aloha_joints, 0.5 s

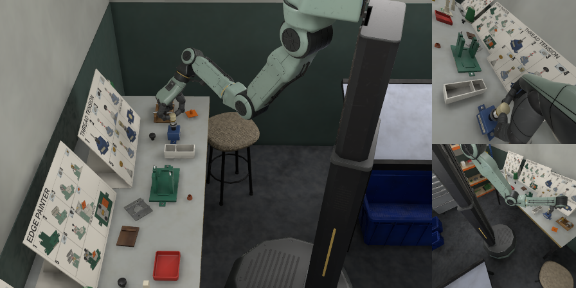R joints 31 24 76 37 -95 -79, 604 -168 99, -1 0 -100, 59 80 -1, 10, tips 22 35 129, 24 75 130, 8 53 77, -14 50 69. Torso joints 743. Base. Camera -103 1222 1313, 26 -70 -66, -94 -34 -1
[0.534, 0.424, 1.335, 0.639, -1.666, -1.373, 0.09, 0.022, 0.035, 0.129, 0.024, 0.075, 0.130, 0.008, 0.053, 0.077, -0.014, 0.050, 0.069, 0.743, 0.000, 0.000, 0.000]

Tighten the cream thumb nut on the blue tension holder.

[0.474, 0.195, 1.671, 0.372, -1.338, -0.613, 0.00, 0.023, 0.040, 0.126, 0.025, 0.069, 0.128, 0.008, 0.054, 0.075, -0.014, 0.051, 0.067, 0.743, 0.000, 0.000, 0.000]
